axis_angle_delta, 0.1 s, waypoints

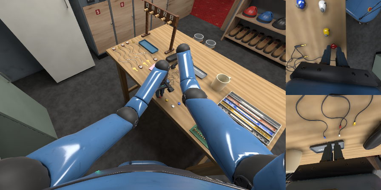R 764 -324 51, 27 -40 -87, 83 56 -1, 10. L 560 -113 13, -9 -3 -100, -34 94 0, 20. Camera 102 -1 686, 56 -1 -83, -1 -100 0

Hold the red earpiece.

right position: -0.1 0.1 0.0; rotation: 0.01 -0.55 0.83 0.3
left position: 0.1 0.1 0.6; rotation: -0.22 0.32 -0.92 0.6; gripper: 0.0
